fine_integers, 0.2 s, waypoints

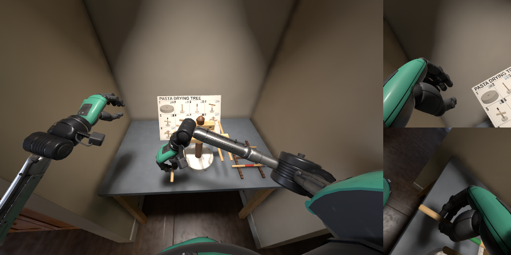R 391 -16 186, 1 -19 -98, 21 96 -18, 7, tips 15 34 124, 23 56 125, 6 56 126, -9 41 57, -21 41 53. L 547 134 402, 68 -39 -63, -60 19 -77, 20, tips 15 -30 125, 21 -64 125, 4 -64 125, -12 -65 122, -28 -67 109. Base. Head -15 40. Camera 93 -21 670, 72 -19 -67, -25 -97 1
39090,-1606,18560,3316,30818,-2954,740,1493,3404,12426,2337,5644,12494,592,5644,12565,-945,4097,5749,-2137,4059,5254,54728,13421,40175,-14134,21015,-10876,1954,1464,-2958,12457,2096,-6413,12543,412,-6410,12533,-1242,-6477,12173,-2759,-6707,10943,0,0,0,-2555,7057

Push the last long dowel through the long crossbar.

39704,-1554,19028,3446,30989,-2934,0,1588,4485,12051,2256,5185,12339,555,4987,12269,-1045,4185,5672,-2133,4146,5072,54742,13423,40168,-14135,21016,-10875,1981,1474,-2881,12491,2094,-6474,12582,414,-6422,12539,-1244,-6473,12176,-2747,-6755,10935,-2,3,1,-2561,7055
